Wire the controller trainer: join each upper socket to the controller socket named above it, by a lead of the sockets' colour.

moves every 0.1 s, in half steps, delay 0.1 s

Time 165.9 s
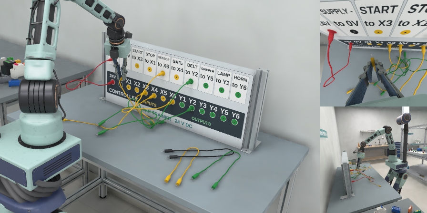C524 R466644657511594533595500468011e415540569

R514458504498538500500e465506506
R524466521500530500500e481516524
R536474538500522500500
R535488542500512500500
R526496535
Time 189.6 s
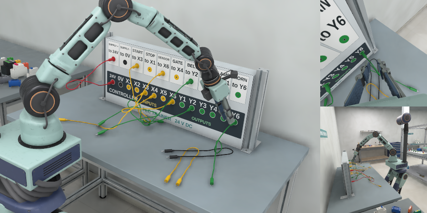C524 R575655583546586521540501408027e469550549

R487512474498540500500
R487512474500540502500
R489512477500538502500
R489514475498538500500
R489512475498540500500
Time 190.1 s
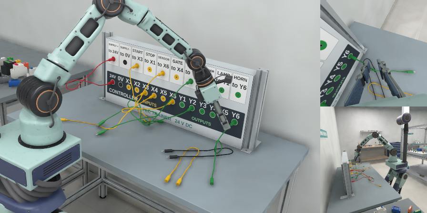C524 R572658576549587503505501400027e462551563

R489512475498540500500
R491512475498540500500
R491514475500540500500
R491514475500540500500
R491512475498540500500
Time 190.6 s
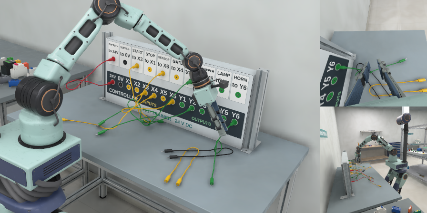C524 R569661569547587485469501405027e458559576

R491512477498540500500
R491514477500540500500
R491514473500540500500
R491514473500538500500
R493512475500538500500
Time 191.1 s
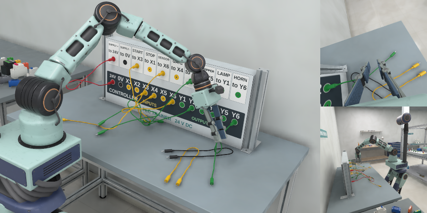C524 R566664562539587468436500423027e458569586

R493512475500540500500
R493514473498540500500e521546514
R493514473498538500500e523546511
R493514475500538502500e528540501
R493514473500540500500e531536495
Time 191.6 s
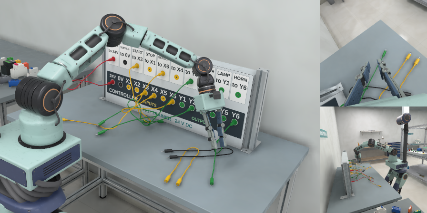C524 R564668556525586456413501451027e463580590

R493514471500540500500e531536493
R493514473500538500500
R493514473500538500500
R493516473500538502500
R493518471500540502500
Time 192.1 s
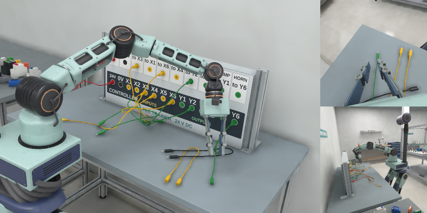C524 R562671548508586450401501486027e472590587

R493524471500538500500
R491540469500530500500
R491552469500520500500
R495550475
R497538488
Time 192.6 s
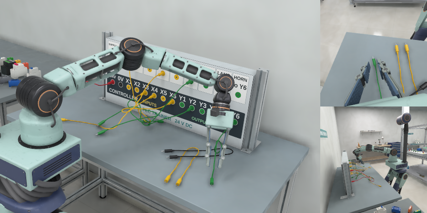C524 R560680540492586450401500516027e481598582

R498520496
R500508498
hold
hold
R502512502500498500500
R503524506502494500500
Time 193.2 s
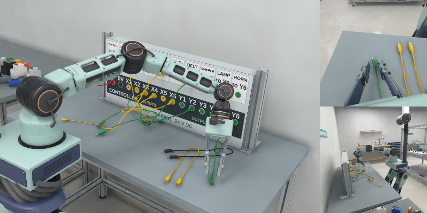C524 R560686538492586450401500517027e482601581

R504528504
R502522502
R500516500
R500510502
hold
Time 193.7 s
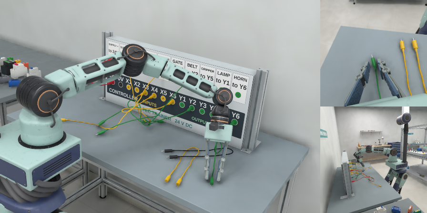C524 R560692539493587451401500514027e482603581

hold
R500504500500500500500
hold
hold
R500504500500500500473
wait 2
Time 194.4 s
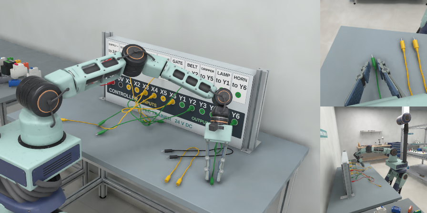C524 R561692539493587450401501514022e482603582

hold
hold
hold
hold
hold
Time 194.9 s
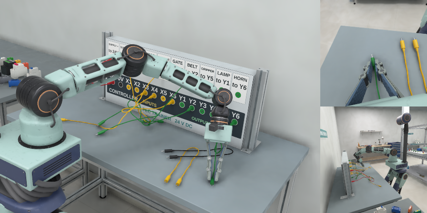C524 R561692539493587450401500514011e482604582

R500488502
R500466502
R501446508500492500500
R502442516500478500500
R503448523500468500500
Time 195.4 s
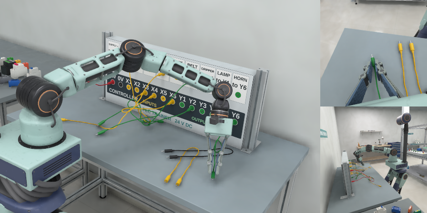C524 R561684540495587451400500510011e481599582

R501460522498462500500e458464529
R502470520498460500500
R503474523498460500500
R503476523500462500500
R503476523500462500500
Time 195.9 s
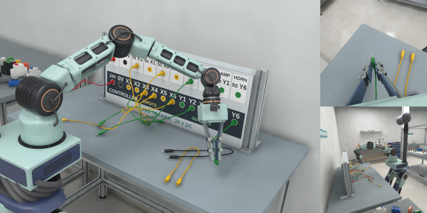C524 R561674546513586451403500474011e470588588

R502476520500462500500
R503474523500462500500
R503474523500462500500
R504476521500462500500
R504476521500462500500
